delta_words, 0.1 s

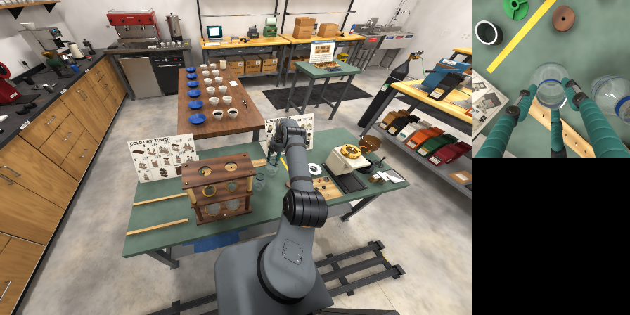R 257 812 718, 0 100 1, 23 0 -97, 54. Base. Camera 952, 0 73 68, 100 0 0

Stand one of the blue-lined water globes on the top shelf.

R right 0 close 7
